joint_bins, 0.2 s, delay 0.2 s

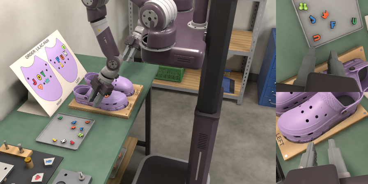R joints 34 44 71 70 -95 -45 -13, 329 -183 141, 28 65 -70, 94 -33 7, 24. L joints -14 53 52 97 27 -47 56, 349 194 118, 41 24 -88, 85 -46 27, 25. Torso joints 933. Base. Camera -174 1099 903, 26 -77 -58, -95 -31 -1

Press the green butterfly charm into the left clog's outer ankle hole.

128 128 128 128 128 128 128 65 148 128 130 117 111 144 196 68 128 128 128 128
